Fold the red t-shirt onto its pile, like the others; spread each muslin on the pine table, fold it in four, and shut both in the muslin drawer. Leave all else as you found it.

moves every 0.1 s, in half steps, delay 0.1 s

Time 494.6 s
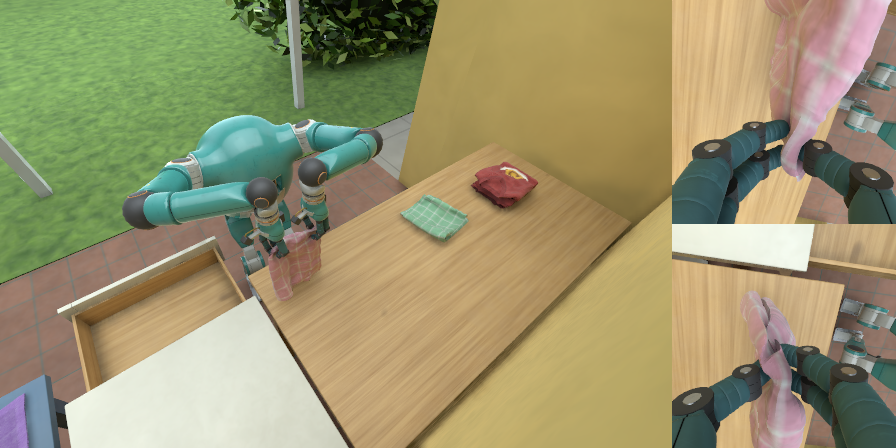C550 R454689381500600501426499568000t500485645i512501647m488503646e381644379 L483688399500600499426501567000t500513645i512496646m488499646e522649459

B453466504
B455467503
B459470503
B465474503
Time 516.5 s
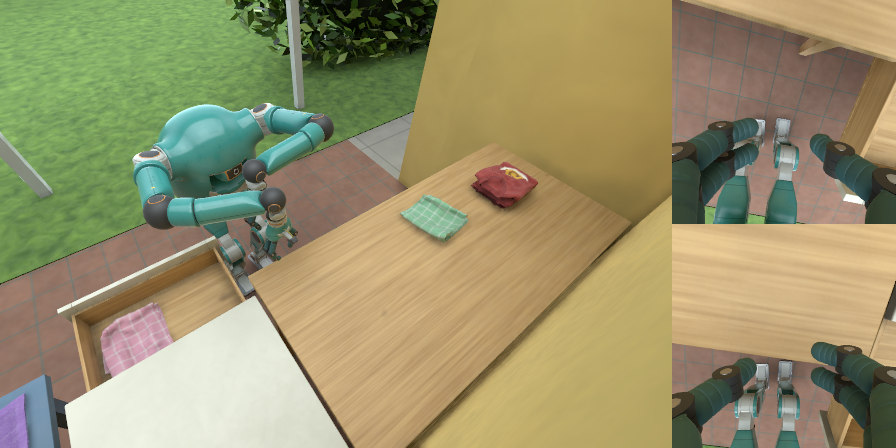C550 R458717402500600500434500425043t500469646i512530647m488530647e384662392 L440717431499600500433500425041t500530645i512472647m488472646e488657489

B524523510
B527526512
B530529514
B532531515
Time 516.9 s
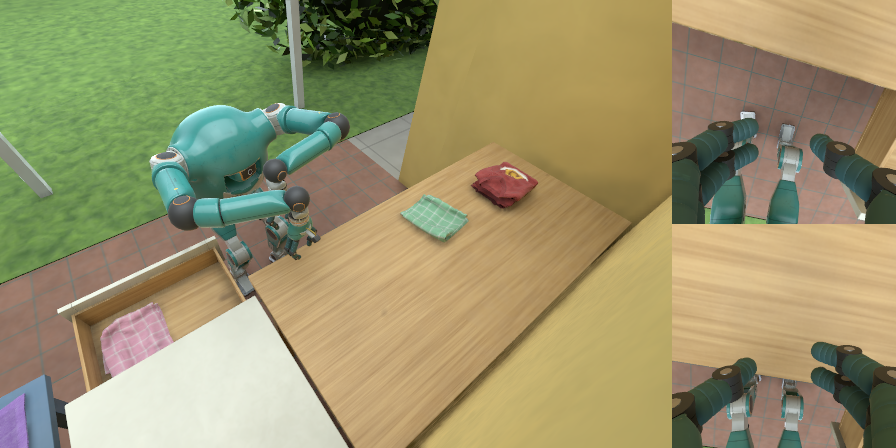C550 R473717403500600500435500424043t500469646i512530647m488530647e402662391 L455717432499600500435500424041t500530645i512472647m488472646e503657492

B535534516
B537536516
B538537517
B540538518
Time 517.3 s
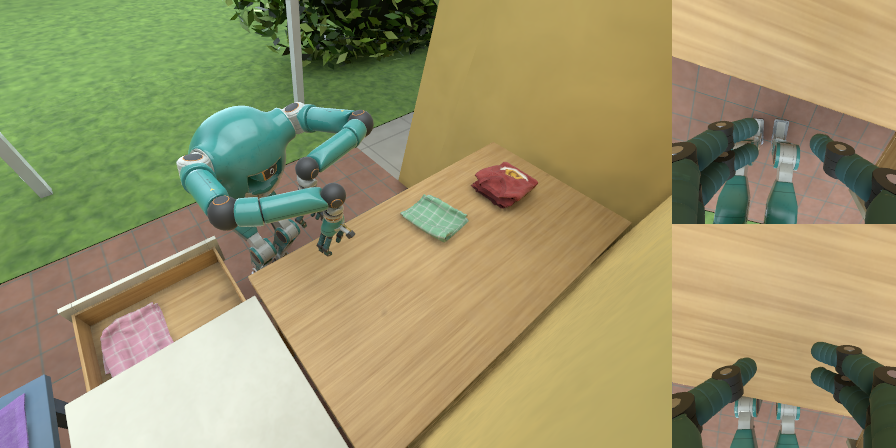C550 R502717408500600500440500420043t500469646i512530647m488530647e429662392 L482717436499600500439499421041t500530645i512472647m488472646e525657497

B541539519
B540539518
B540539518
B539539518
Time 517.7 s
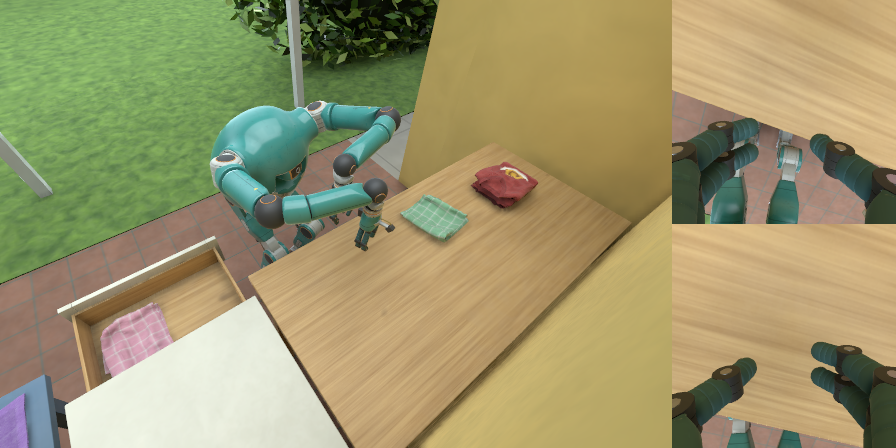C550 R532717414500600500444500417043t500469646i512530647m488530647e460662395 L511717441499600500444499417041t500530645i512472647m488472646e550657505

B539538518
B537536517
B536534516
B533531514
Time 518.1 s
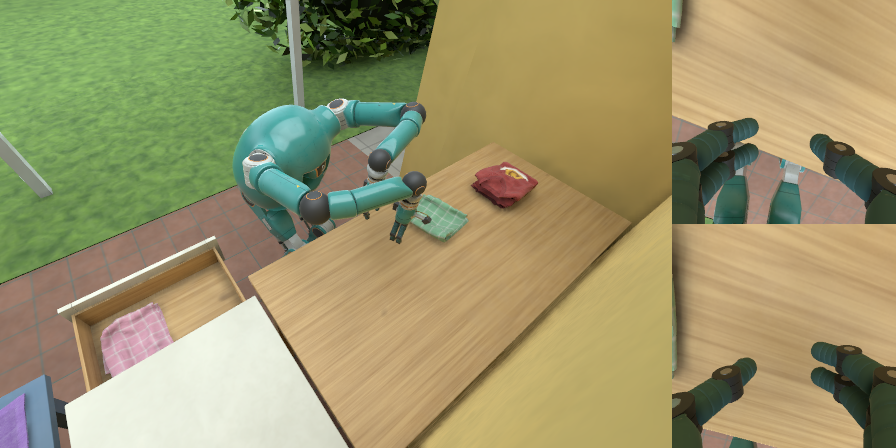C550 R561717422500600500449500414043t500469646i512530647m488530647e490662399 L538717448499600500448499414041t500530645i512472647m488472646e574657513

B530529513
B527526512
B524523511
B521520510
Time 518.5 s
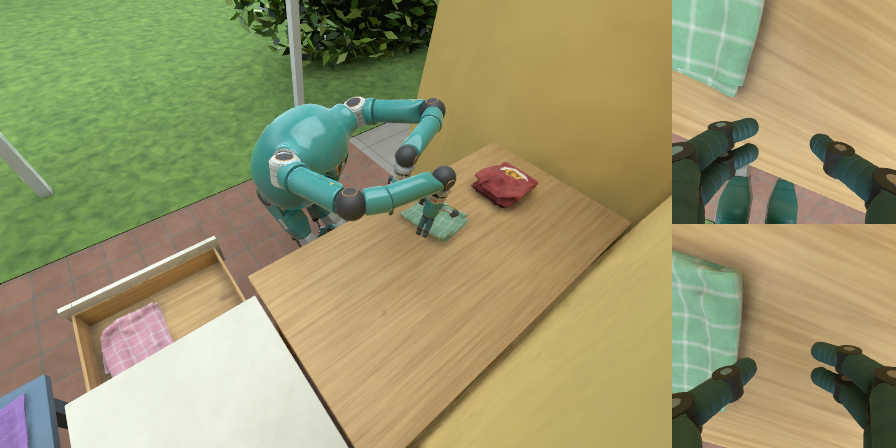C550 R583717429500600500452500412043t500469646i512530647m488530647e513662403 L559717454499600500452499412041t500530645i512472647m488472646e592657521

B517516508
B513513506
B509509504
B505504502
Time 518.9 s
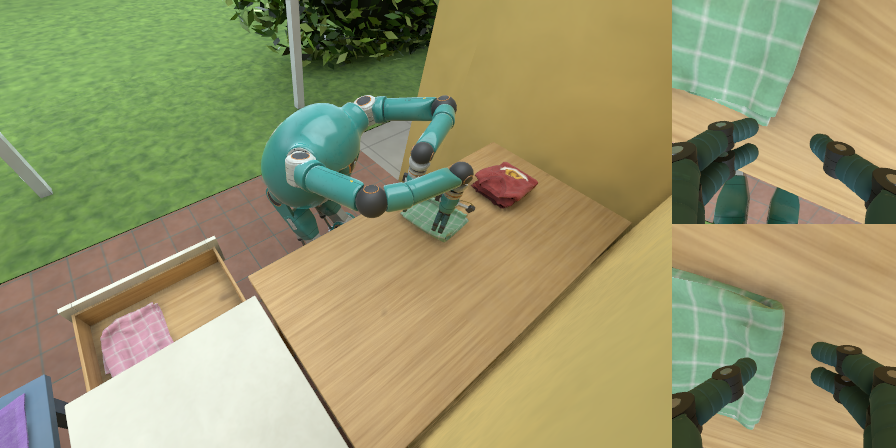C550 R596717434500600500454500411043t500469646i512530647m488530647e527662406 L571717458499600500454499411041t500530645i512472647m488472646e603657526

hold
R498500498 L498500498
hold
hold
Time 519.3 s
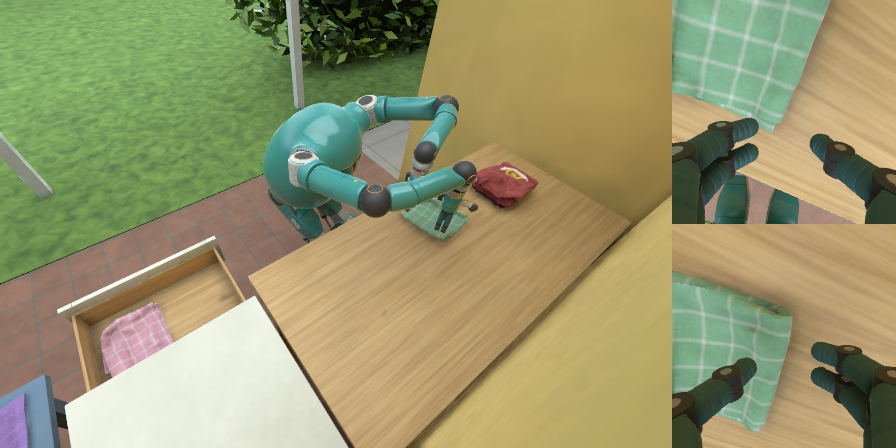C550 R598717434500600500455500411043t500469646i512530647m488530647e529662406 L573717459499600500454499411041t500530645i512472647m488472646e604657526

hold
hold
hold
R504512501 L504512501
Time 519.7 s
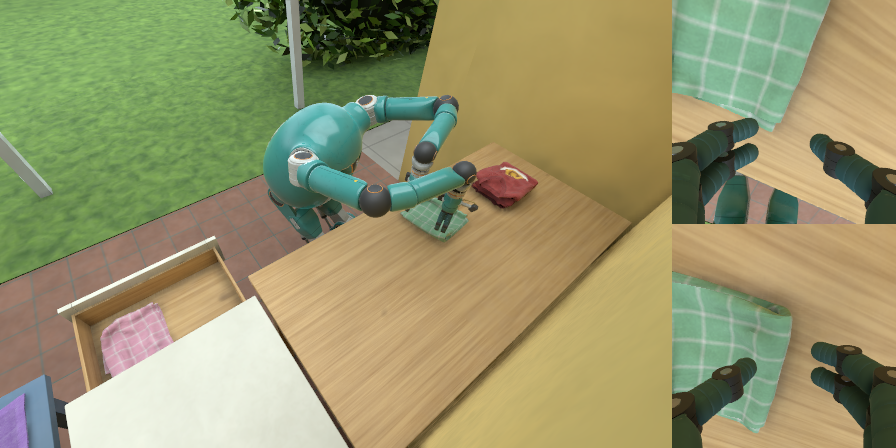C550 R598717435500600500455500411043t500469646i512530647m488530647e529662406 L573717459499600500454499411041t500530645i512472647m488472646e604657526

R510524503 L510526501
R510532503 L512532502
R510532503 L510530503
R508530503 L508530501
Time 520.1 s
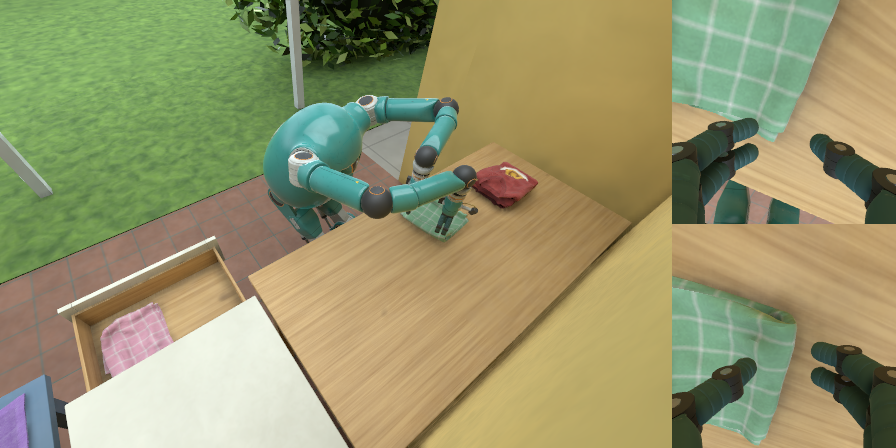C550 R600722435500600500455500411043t500469646i512530647m488530647e530664407 L575722459499600500454500411041t500530645i512472647m488472646e605659527

R506528503 L506530501500498498500
R504530501 L504530501
R504532501 L502530500
R504532501 L502532500
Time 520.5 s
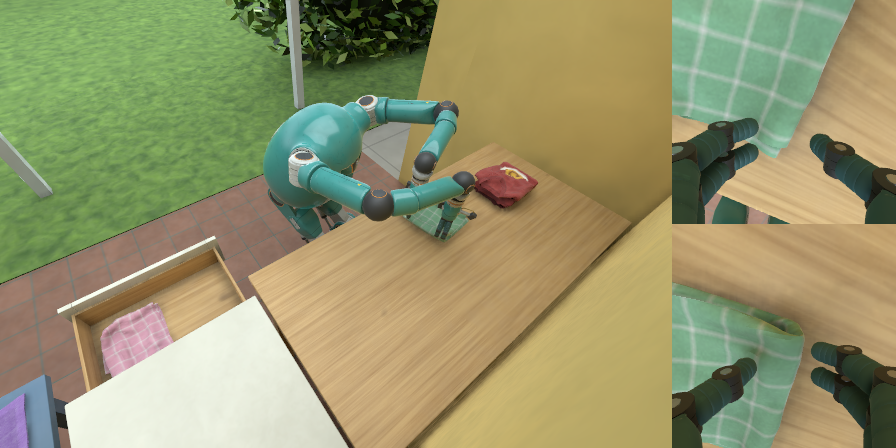C550 R601729435500600500455500411043t500469646i512530647m488530647e531668408 L576729459500600500455500411041t500530645i512472647m488472646e606663527

R502530502 L502532500
R502532502 L500532502
R500530500 L500528500
R500518500 L500518500
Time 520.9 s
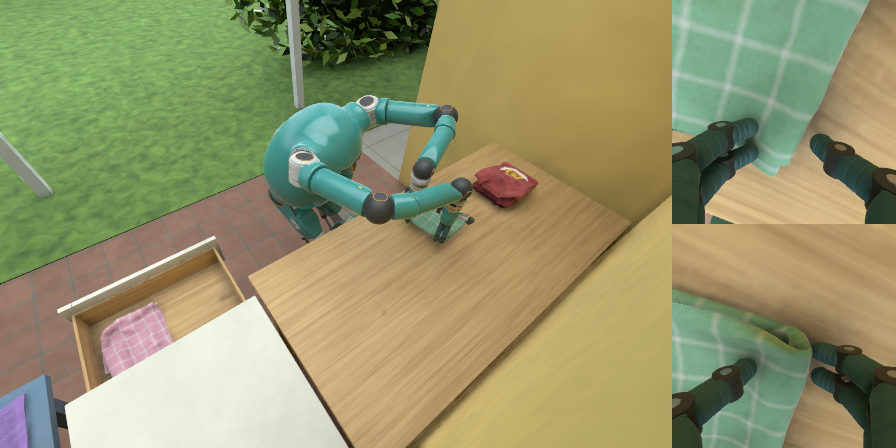C550 R602736436500600500455500411043t500469646i512530647m488530647e532671408 L576736459500600500455500411041t500530645i512472647m488472646e607667526

hold
hold
hold
R500502500
L500502500
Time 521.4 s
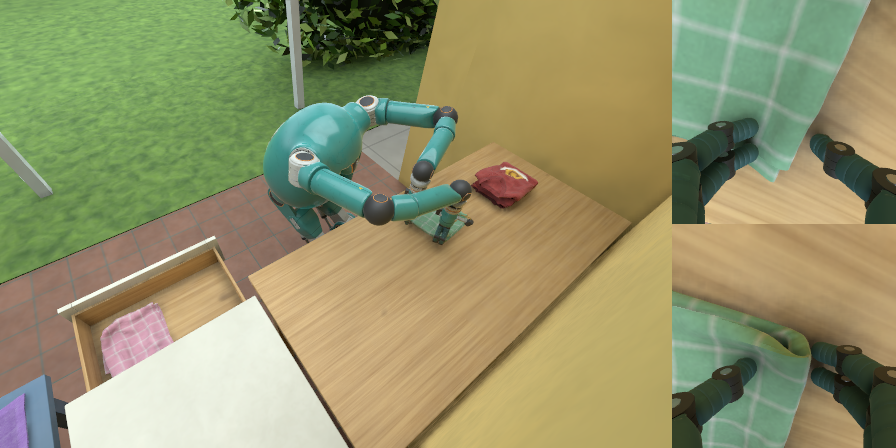C550 R601737436500600500455500411043t500469646i512530647m488530647e532672408 L576737459500600500455500411041t500530645i512472647m488472646e607668526

R500504500 L500504500
R500504500 L500506500
R500506500 L500506500
R500506500
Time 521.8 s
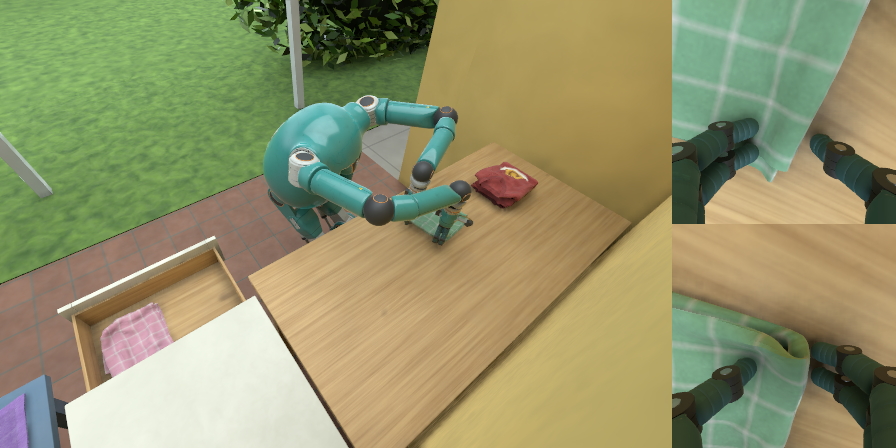C550 R601738436500600500455500411043t500469646i512530647m488530647e532673408 L577738459500600500455500411041t500530645i512472647m488472646e607668526

R500506500
Lm500499501
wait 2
Rt500505500i500495500m500495500 Lt500495500i500505500m500504500
hold
Rt500505500i500495500m500495500 Lt500495500i500505500m500504500
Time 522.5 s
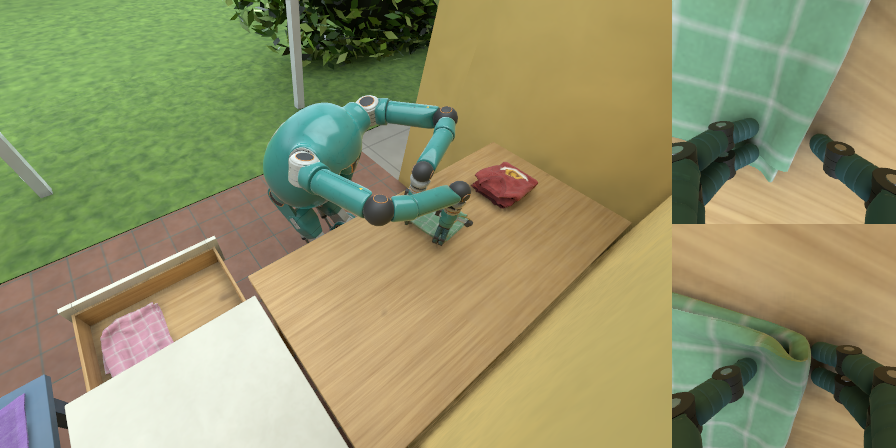C550 R601738436500600500455500411042t500470646i512529647m488529647e532673408 L577738459500600500455500411039t500529645i512473646m488472646e607668526

Rt500505500i500495500m500495500 Lt500495500i500505500m500504500
R500506498t500505500i500495500m500495500 Lt500495500i500505500m500504501
Rt500505500i500495500m500495500 Lt500495500i500505500
Rt500505500i500495500m500495500 Lt500495500i500505500m500504500
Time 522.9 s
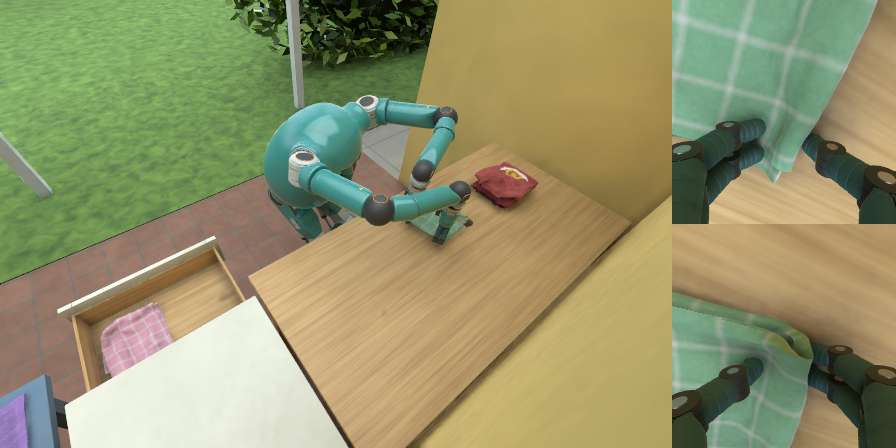C550 R602738436500600501455501411031t500475646i512523647m488523647e532673408 L577738460501600500455500411028t500522645i512478646m488477646e607668526

R500506498498500500500t500505500i500495500m500495500 Lt500495500i500505500m500504500
Rt500505500i500495500m500495500 Lt500495500i500505500m500504500
Rt500505500i500495500m500495500 Lt500495500i500505500m500504500
Rt500505500i500495500m500495500 Lt500495500i500505500m500504501
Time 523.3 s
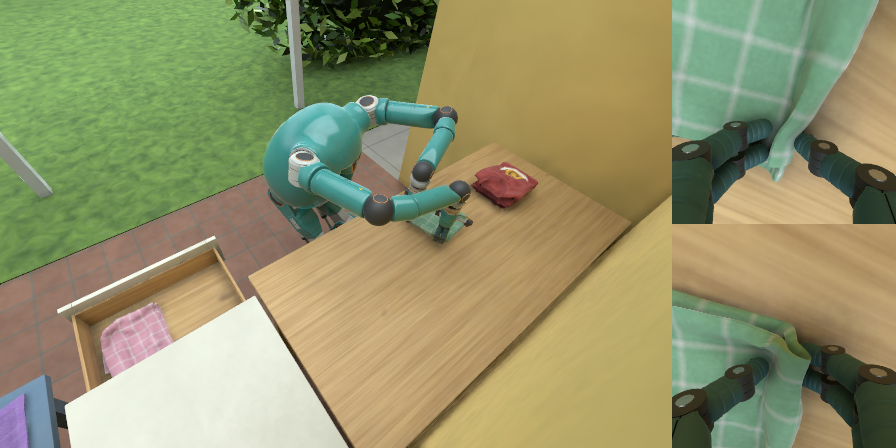C550 R602738436501600500455501411021t500479646i512517647m488518647e532673408 L577738460500600500455500411018t500516645i512483647m488481646e607668526

R499506496t500506500i500495500m500495500 Lt500495500i500505500
Rt500501500i500494500m500494500 Lt500494500i500505500m500504501
Ri500494500m500494500 Lt500494499i500505500m500505500
Ri500494499m500493499 Lt500493499i500506500m500505500
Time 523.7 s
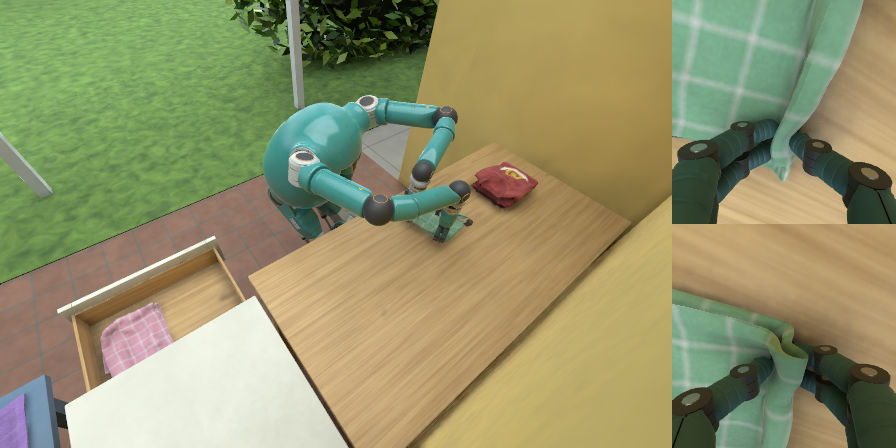C550 R602738436501600500455501411014t500482646i512512647m488514647e532673408 L576738460500600500455500411010t500512646i512488647m488483647e607668526

Ri500494499m500492499 Lt500493499i500506500m500506500
Ri500494499 Lt500498499i500507499
Ri500494500m500498499 Li500507499m500506500
Ri500495500 Li500508499m500506500
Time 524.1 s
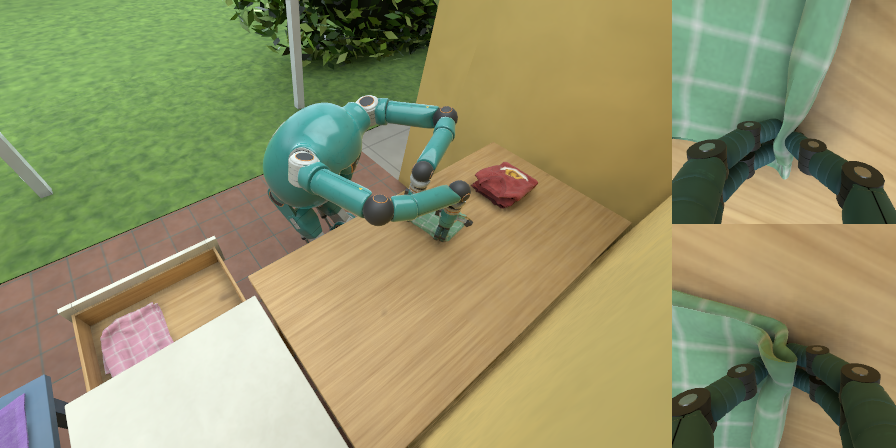C550 R601738436501600500455500411010t500480646i512507647m488509648e532673407 L576737459500600500455500411003t500510647i512492648m488487647e607668526

Rt500502499i500499499m500497499 Lm500506500
Rt500509497i500495497m500492497 Lt500493497i500505497m500504498
R500506498t500516494i500490495m500487495 Lt500485494i500510495m500509496
Rt500520491i500486493m500485493 Lt500478490i500515492m500513494
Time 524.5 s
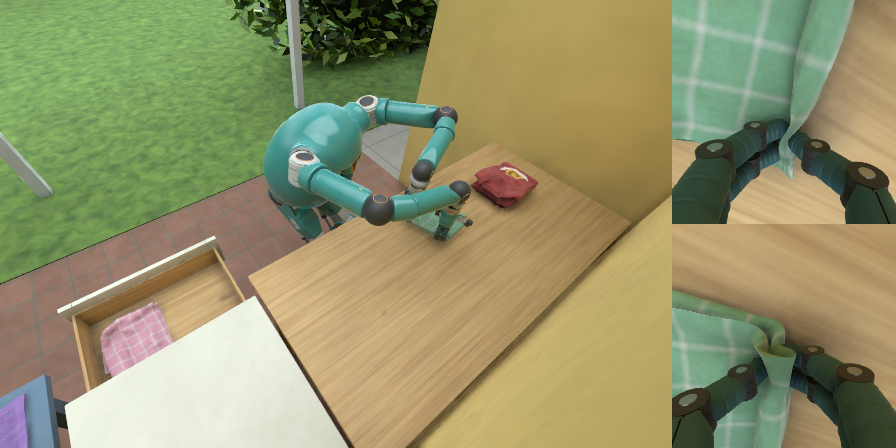C550 R602738436501600500455501411006t500482645i512503646m488507646e532673408 L577737460500600500455500411002t500512647i512495648m488492647e607668526

Lt500477488i500517491m500514493
hold
hold
Rm500488494 Lt500479489
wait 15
R502486500 L502488502
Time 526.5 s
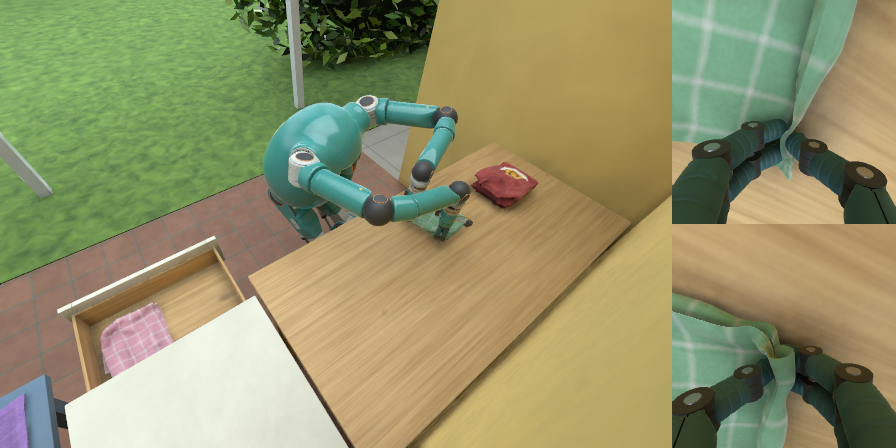C550 R601738436500600500455500411000t500487644i512502646m488503645e532673407 L576737459500600499455500411000t500510646i512494648m488493646e607668526

R502468502 L503470504
R505456503 L505460503
R505456503 L503456504m500513494
R505456505 L505456505
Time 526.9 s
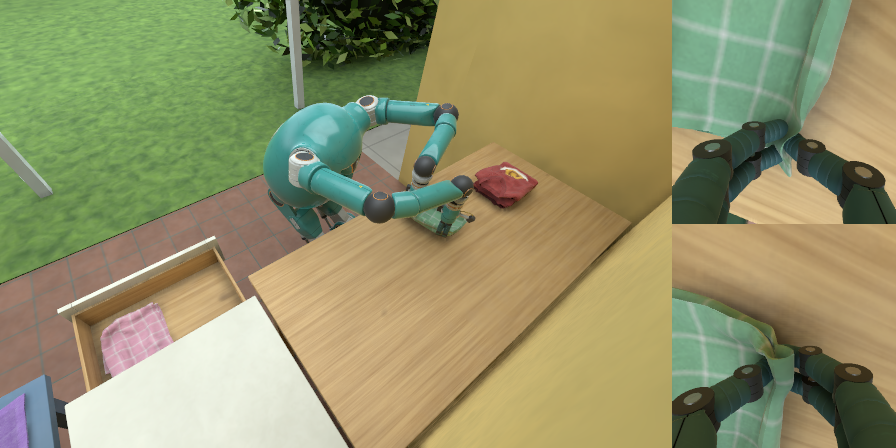C550 R602732437500600500455500411000t500487644i512502646m488503645e532671408 L577731460500600500455500411000t500508645i512495647m488493646e607665527

R507458505 L505460507
R509460507 L507460507
R510460511 L509460509
R510460513 L510460511
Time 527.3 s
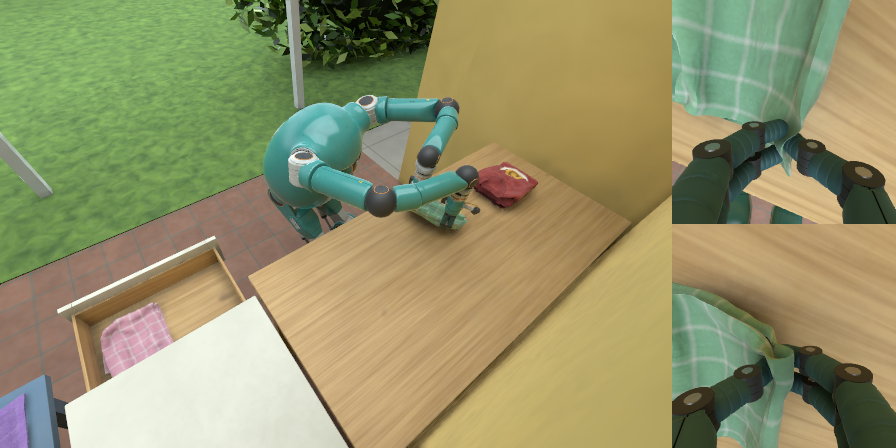C550 R603723438500600500455500411000t500487644i512502646m488503645e533666410 L579722461500600500455500411000t500508645i512495647m488493646e607661530

R512460512 L512460512
R512462512 L512462512
R514462512 L512462512
R512462512 L512460512
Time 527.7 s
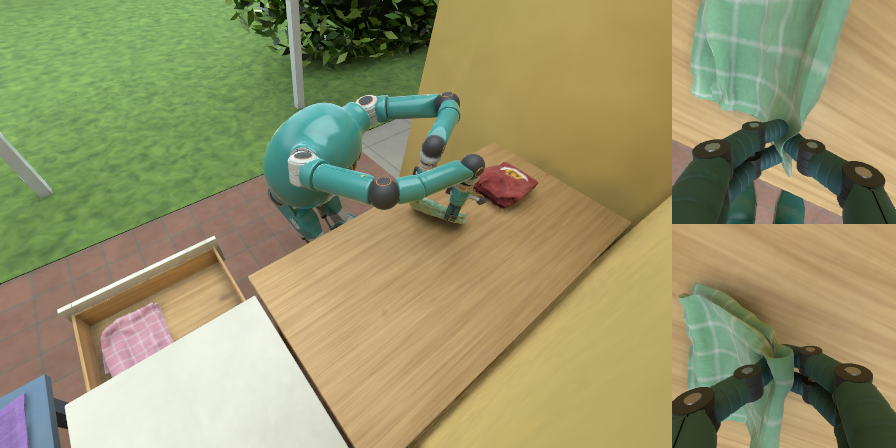C550 R606714441500600500455500411000t500487644i512502646m488503645e536662414 L581714464500600500455500411000t500508645i512495647m488493646e607657533

R512460512 L512460512
R510460511 L510462513e496476515
R512460511 L512460512
R510460511 L512460511
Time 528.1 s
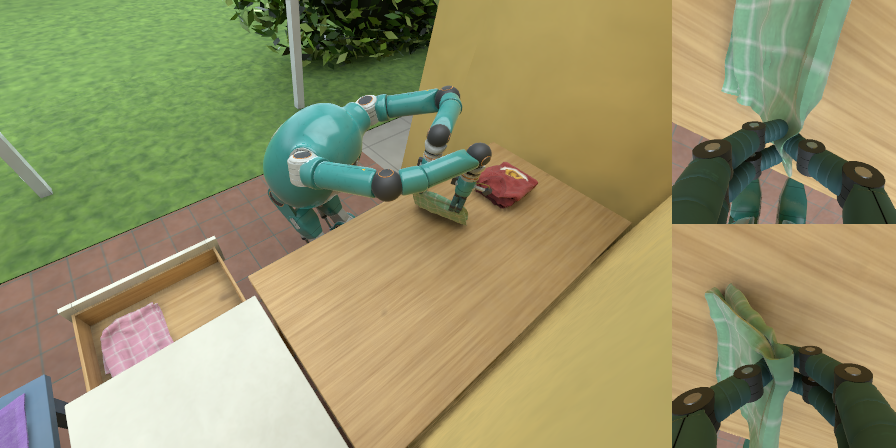C550 R608705443500600500455500411000t500487644i512502646m488503645e538659419 L584705467500600500455500411000t500508645i512495647m488493646e607653537

R512460512 L512460511
R512462512 L510462511
R512460511 L510462511
R510462511 L510462511
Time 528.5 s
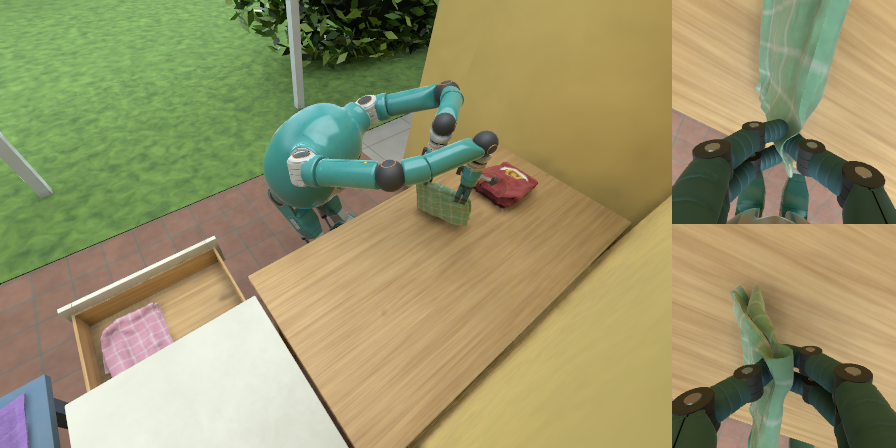C550 R611697446500600500455500411000t500487644i512502646m488503645e540655425 L586696469500600500455500411000t500507645i512495647m488493646e606649539

R510460511 L512460511
R510462511 L512460511
R510464511 L510462511
R507478507 L505478507
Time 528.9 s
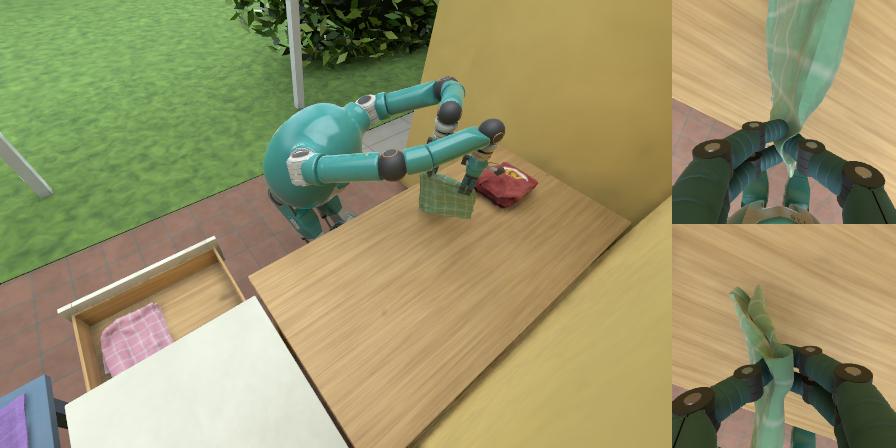C550 R613688448500600500455500411000t500487644i512502646m488503645e542651433 L588688471500600499455500411000t500507645i512495647m488493646e606646542

R502490502
L500500498
L500500498
hold
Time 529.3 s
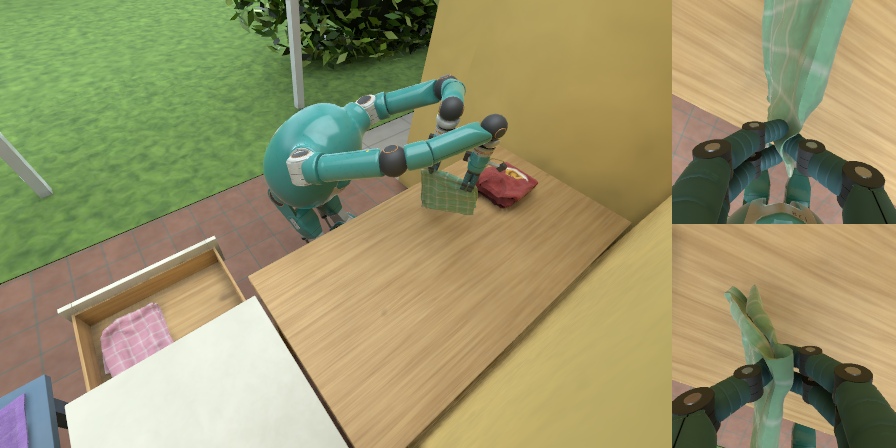C550 R613686449500600500455500411000t500487644i512502646m488503645e543650436 L589686472500600500455500411000t500507645i512495647m488493646e605645542

hold
hold
hold
hold
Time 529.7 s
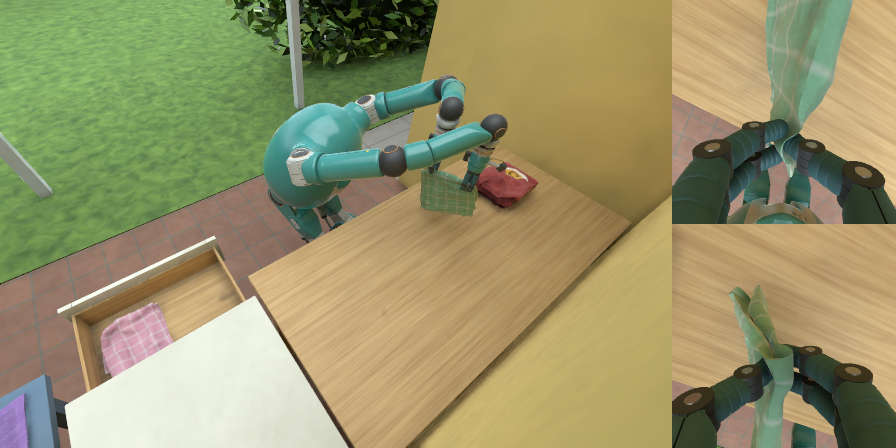C550 R613686449500600500455500411000t500487644i512502646m488503645e543650436 L589686472500600500455500411000t500507645i512495647m488493646e605645542

hold
hold
hold
hold
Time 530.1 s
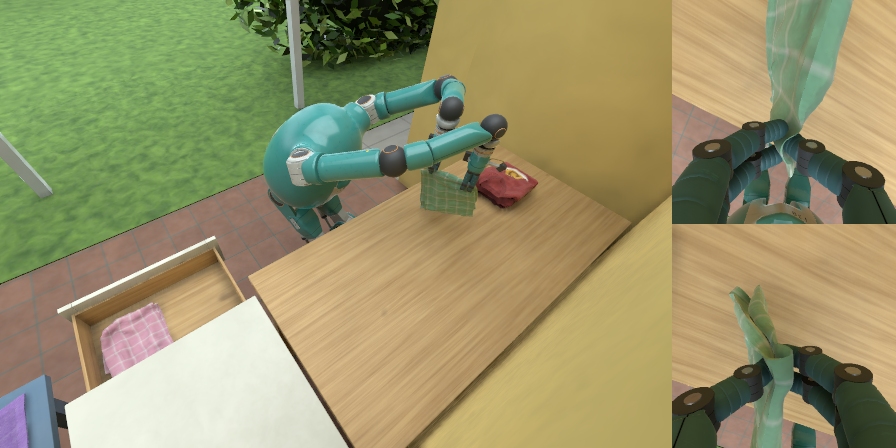C550 R613686449500600500455500411000t500487644i512502646m488503645e543650436 L589686472500600500455500411000t500507645i512495647m488493646e605645542

hold
R493500493502510500500 L503500504500512500500
R484500486502522500500 L503500506500524500500
R479500483500528500500 L505498505500528500500
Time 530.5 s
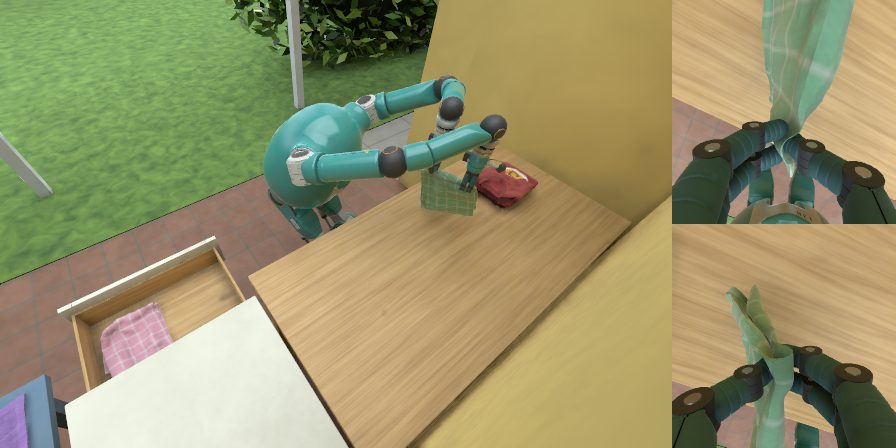C550 R613686448500600500452500412000t500487644i512502646m488503645e542650435 L589686472500600500452500412000t500507645i512495647m488493646e605645542

R478500485500530500500 L505498505500530500500
R478498487500530500500 L507500505502528500500
R478498487500528500500 L506500503502528500500e501498504
R478500487500528500500 L506498503500528500500
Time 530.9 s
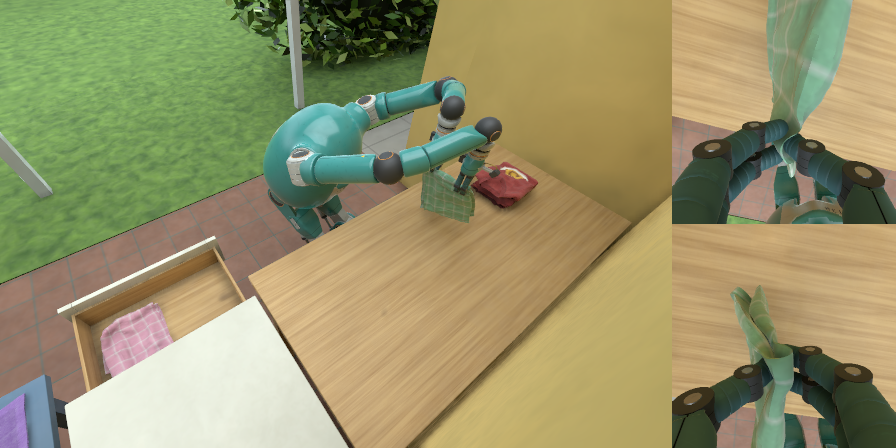C550 R608686445500600500434500425000t500487644i512502646m488503645e538649427 L590686473500600500435500424000t500507645i512495647m488493646e606647543

R476500487500528502500 L506498503500528500500
R476500489500528502500 L506500501500528500500
R476498489502528500500 L506500499500528500500e499496504
R476500489502528500500 L508500499500528500500e495486507
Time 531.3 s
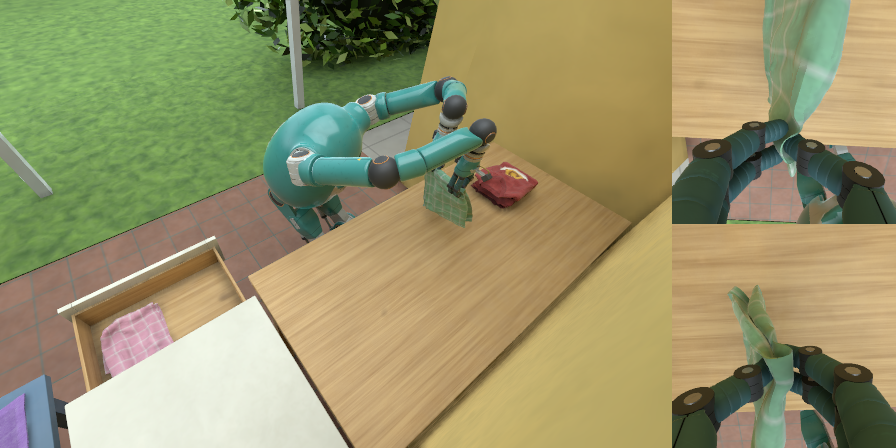C550 R603686442500600500418500442000t500487644i512502645m488503645e534648421 L591685474500600500419500442000t500507645i512495647m488493646e607647543

R475500491500528502500 L508498499500528500500
R475500493500528502500e477488481 L508498499500528500500
R475498493500528500500t500515493 L508500499500528500500
R477498493500528500500 L508500497500528500500
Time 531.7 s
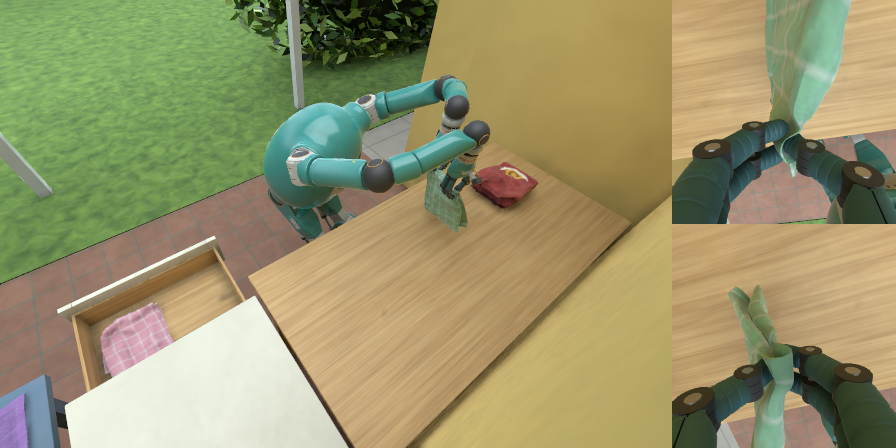C550 R597686440500600500408500461000t500487644i512501645m488503645e530647416 L593685474500600500408500461000t500507645i512495647m488493646e606646544

R475498495500528500500 L507500495500528500500
R475498495500528500500 L509500493500528500500
R475498497500528500500 L507500493500528500500e495492497
R475500497500528502500 L507498493500528500500e492484499
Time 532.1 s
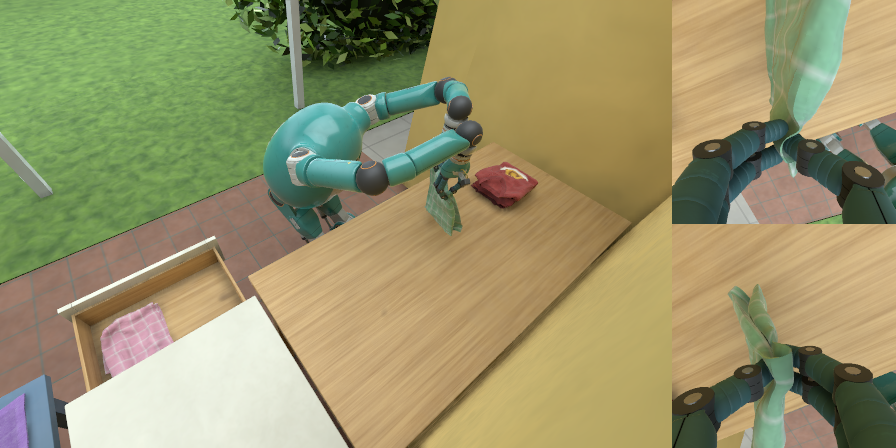C550 R592686439500600500402500479000t500487644i512501645m488503645e525645411 L595685473500600500402500478000t500507645i512495647m488493646e607648543

R475500497500528502500 L507498493500528500500e494488497
R476500499500528500500 L509500491500528500500e499502492
R476498501502528500500 L509500491500528500500e501506490
R476500501502528500500 L507500489500528500500
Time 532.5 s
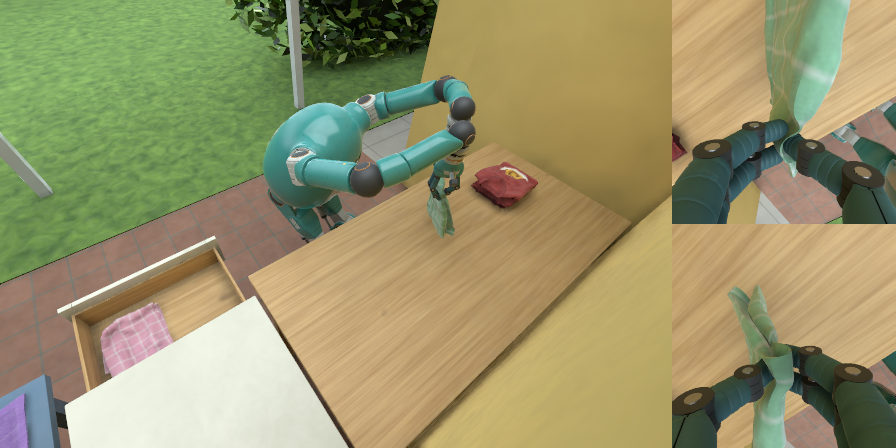C550 R586686438500600500400500502000t500487644i512501645m488503645e521644408 L597685471499600500400499502000t500507645i512495647m488493646e606646542

R478498501500528500500 L506498487500528498500
R478498503500528502500 L506500487500528498500
R478500503500526502500 L507500489500526500500e494494489
R486500502500516500500 L503500494500516500500
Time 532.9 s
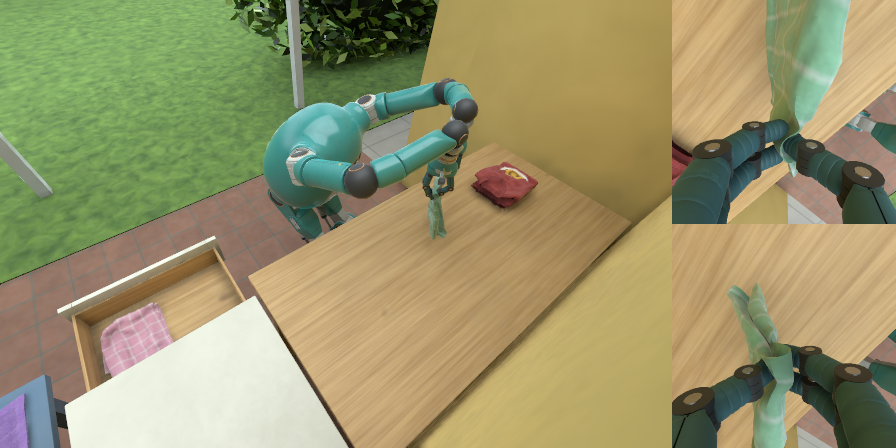C550 R581685439499600500403499524000t500487644i512501645m488503645e517643406 L598685468500600500403500523000t500507645i512495647m488493646e605647539

hold
hold
hold
B499499500
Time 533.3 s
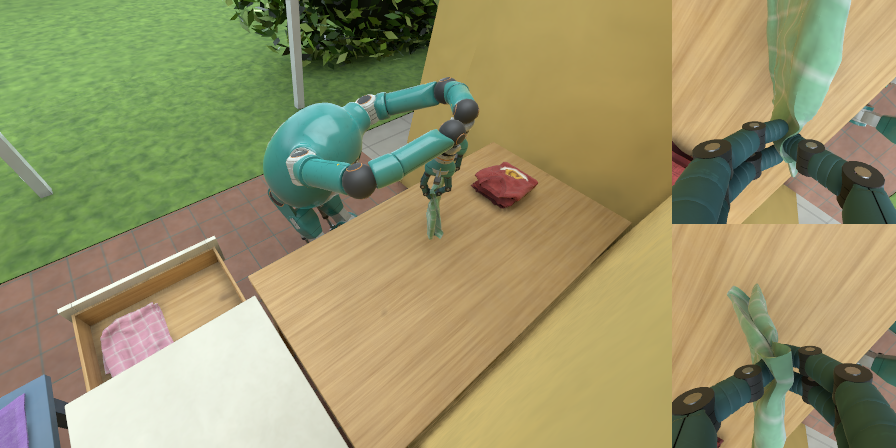C550 R580685439500600500404500528000t500487644i512501645m488503645e515642405 L598685468500600500404500528000t500507645i512495647m488493646e605646539

B496496498
B491492496
B486488493
B480484491
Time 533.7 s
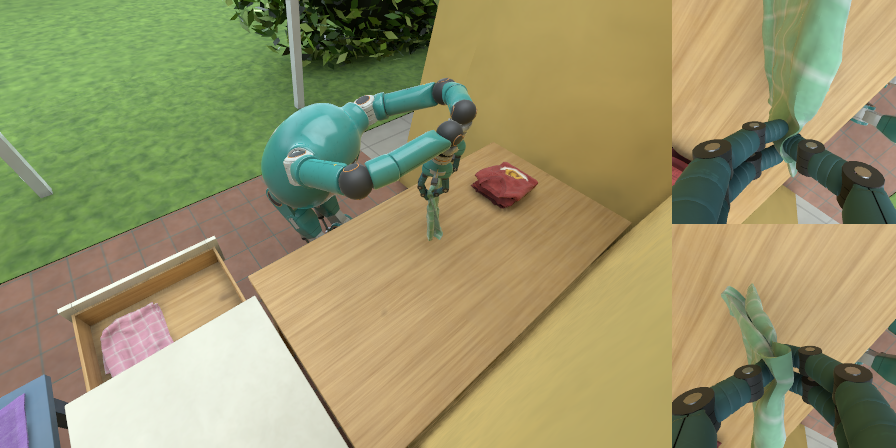C550 R577686438499600500404499529000t500487644i512501645m488503645e513642404 L595685466500600500404500528000t500507645i512495647m488493646e603646538

B476480489
B472477488
B468474486
B465471484
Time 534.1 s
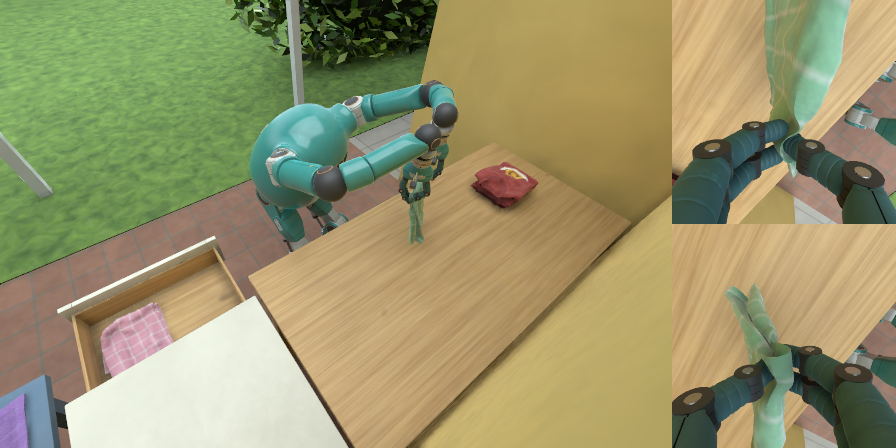C550 R562686433499600500405499531000t500487644i512501645m488503645e496642402 L581685461500600500405500531000t500507645i512495647m488493646e590646532

L498498500 B462468482
B459466481
B457465481
B456464480
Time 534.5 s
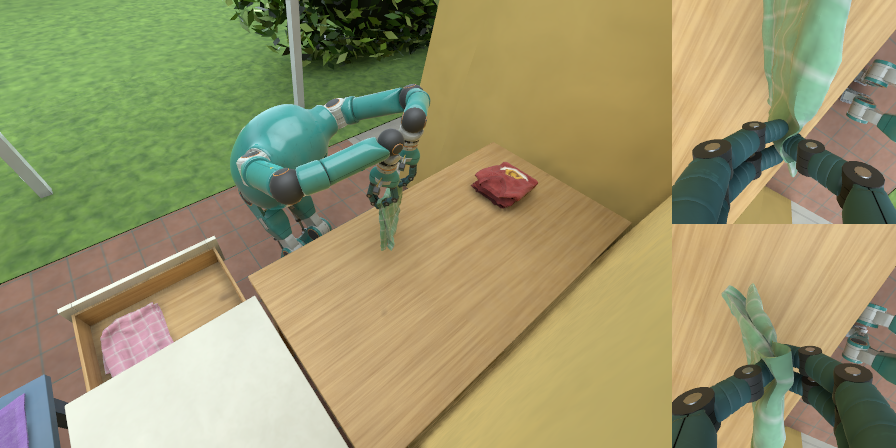C550 R532686426500600500407499537000t500487644i512501645m488503645e468642399 L553685453500600500407500537000t500507645i512495647m488493646e569646524

B455463479
B454462479
B454463480
B456464480
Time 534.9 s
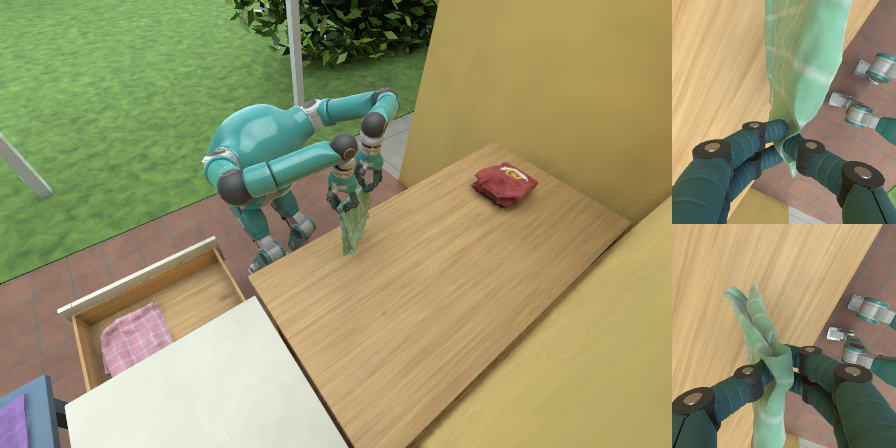C550 R505686421500600500409499542000t500487644i512501645m488503645e436642397 L527685447500600500409500542000t500507645i512495647m488493646e544646516

B458465480
B460467482
B462468483
B465471484
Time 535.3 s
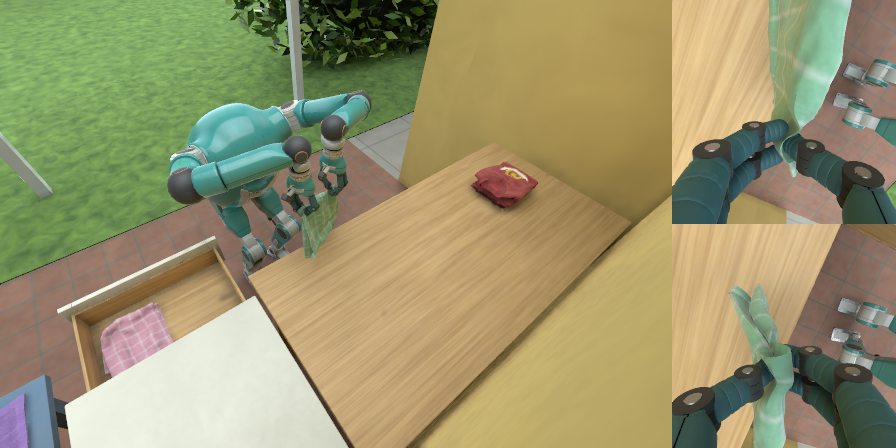C550 R472686417500600500412500548000t500487644i512501645m488503645e404642397 L495685441500600500412500547000t500507645i512495647m488493646e520646510

B469474486
B473478488
B477481490
B482485491
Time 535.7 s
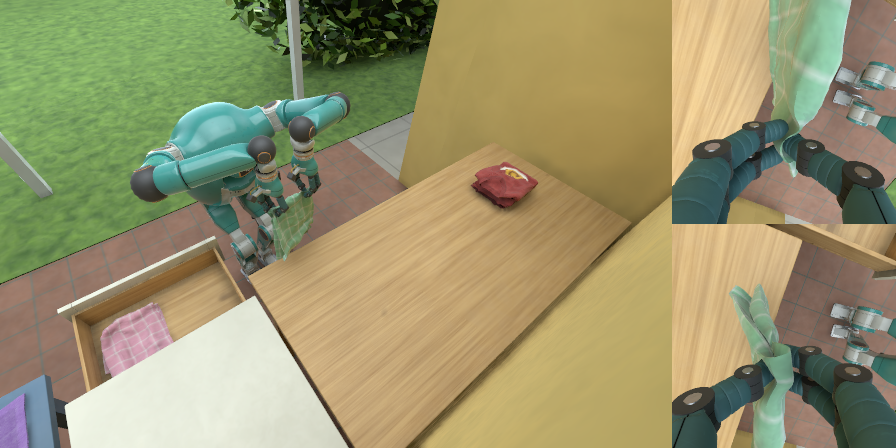C550 R452685416500600500414500551000t500487644i512501645m488503645e381642399 L477685439500600500414500551000t500507645i512495647m488493646e501646506

B487489494
B492493496
hold
B500498499
